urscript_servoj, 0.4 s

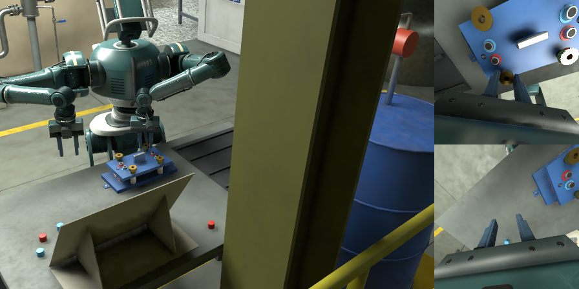R joints 97 73 -88 125 -84 96 59, 358 -297 168, 1 -1 -100, 12 99 -1, 40. L joints 110 10 -113 127 -84 63 93, 262 7 88, 0 0 -100, -31 -95 -1, 29. Torso joints 409. Base. Camera 1831 -435 1041, -78 38 -50, 40 91 6
servoj([1.6978, 1.2751, -1.5445, 2.1812, -1.4642, 1.6732, 1.0338]) # right
rq_move(162) # right
servoj([1.9277, 0.1663, -1.9681, 2.2113, -1.4687, 1.1055, 1.6309]) # left
rq_move(187) # left
set_torso([0.409])
set_base([0.000, 0.000, 0.0000])

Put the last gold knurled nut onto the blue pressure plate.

rq_move(160) # right
servoj([1.8963, 0.1769, -1.9490, 2.2055, -1.4780, 1.1363, 0.6704]) # left
rq_move(197) # left
